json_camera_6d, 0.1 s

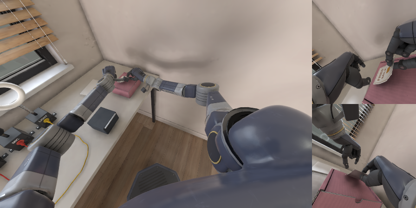R -194 -192 756, -75 6 66, -44 -79 -43, 0, tips 17 44 123, 18 53 125, 7 45 63, -10 43 56, -22 42 51. L -288 -202 749, -13 3 99, 18 98 -1, 23, tips 15 -20 125, 15 -73 125, 6 -44 74, -10 -40 66, -22 -39 60. Base. Camera 605, 0 -59 -80
{"right": {"position": [-0.194, -0.192, 0.756], "rotation": [-0.498, 0.613, -0.613, -0.440, -0.788, -0.430], "gripper": 0.000, "thumb": [0.017, 0.044, 0.123], "index": [0.018, 0.053, 0.125], "middle": [0.007, 0.045, 0.063], "ring": [-0.010, 0.043, 0.056], "little": [-0.022, 0.042, 0.051]}, "left": {"position": [-0.288, -0.202, 0.749], "rotation": [0.975, -0.181, 0.132, 0.184, 0.983, -0.009], "gripper": 0.023, "thumb": [0.015, -0.020, 0.125], "index": [0.015, -0.073, 0.125], "middle": [0.006, -0.044, 0.074], "ring": [-0.010, -0.040, 0.066], "little": [-0.022, -0.039, 0.060]}, "base": [0.000, 0.000, 0.000]}

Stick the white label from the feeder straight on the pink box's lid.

{"right": {"position": [-0.194, -0.191, 0.757], "rotation": [-0.497, 0.613, -0.614, -0.440, -0.788, -0.431], "gripper": 0.000, "thumb": [0.020, 0.055, 0.118], "index": [0.019, 0.039, 0.118], "middle": [0.007, 0.045, 0.063], "ring": [-0.010, 0.043, 0.056], "little": [-0.022, 0.042, 0.051]}, "left": {"position": [-0.288, -0.203, 0.749], "rotation": [0.975, -0.181, 0.132, 0.184, 0.983, -0.009], "gripper": 0.023, "thumb": [0.015, -0.020, 0.125], "index": [0.015, -0.073, 0.125], "middle": [0.005, -0.044, 0.074], "ring": [-0.010, -0.041, 0.066], "little": [-0.021, -0.039, 0.060]}, "base": [0.000, 0.000, 0.000]}
